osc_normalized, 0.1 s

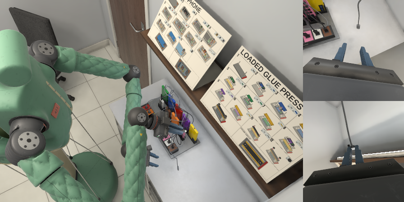R 721 -196 579, 85 -13 -50, 15 99 0, 11. L 612 -178 160, 70 -10 -71, -15 -99 0, 42. Base. Camera 578 -699 1625, 3 54 -84, 100 -9 -3

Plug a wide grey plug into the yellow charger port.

[0.000, 0.000, 0.000, 0.000, 0.000, 0.000, 1.00, 0.000, 0.000, 0.000, 0.000, 0.000, 0.000, 0.24, 0.000, 0.000, 0.000]
